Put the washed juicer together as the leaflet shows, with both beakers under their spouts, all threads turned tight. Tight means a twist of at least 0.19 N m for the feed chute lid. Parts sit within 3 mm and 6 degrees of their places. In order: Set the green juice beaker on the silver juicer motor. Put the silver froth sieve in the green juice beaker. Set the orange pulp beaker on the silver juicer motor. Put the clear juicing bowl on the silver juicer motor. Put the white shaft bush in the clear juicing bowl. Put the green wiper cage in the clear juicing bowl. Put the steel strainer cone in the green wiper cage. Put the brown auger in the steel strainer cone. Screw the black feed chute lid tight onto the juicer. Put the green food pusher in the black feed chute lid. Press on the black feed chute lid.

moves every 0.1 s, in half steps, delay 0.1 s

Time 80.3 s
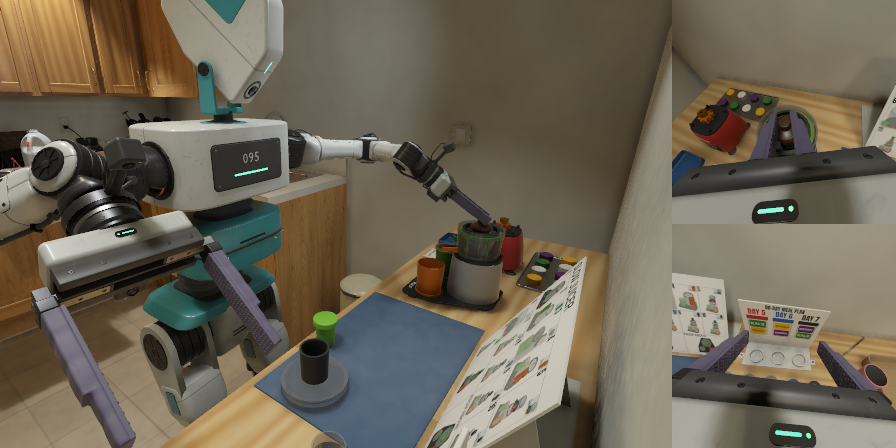C519 R477561313565557449438500421128e364552350 L602579483579559485480501402023e528544565

L497512499
L497512499
L499512498
L499512498
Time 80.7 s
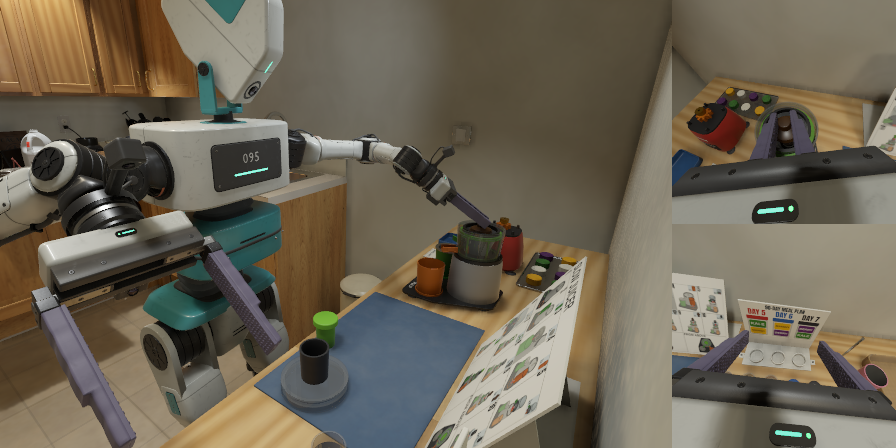C519 R477561313565557449438500421128e364552350 L602581483579559485480501402023e528545565

L499510498
L499506498
hold
hold
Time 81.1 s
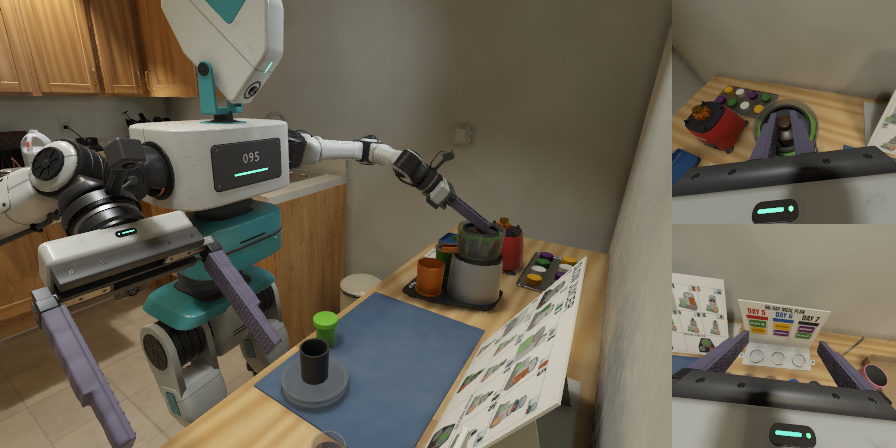C519 R477561313565557449438500421128e364552350 L602583482579559485480501402023e528545565

L500500500500500500515
hold
hold
hold
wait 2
